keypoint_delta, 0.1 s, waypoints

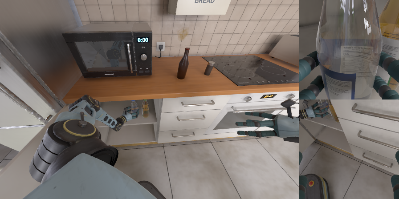R 404 359 241, -54 63 55, 81 21 56, 112, tips 19 -66 131, 19 66 131, -19 66 131, -19 -66 131. L -133 669 577, 51 22 83, 85 0 -52, 59, tips 19 37 131, 19 -38 131, -19 -38 131, -19 37 131. Head 40 43. Camera 1242, 0 68 73, 100 0 0

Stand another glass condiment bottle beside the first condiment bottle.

R500499500 L500501501513502491488502506t500509500i500491500m500491500r500509500 E498502
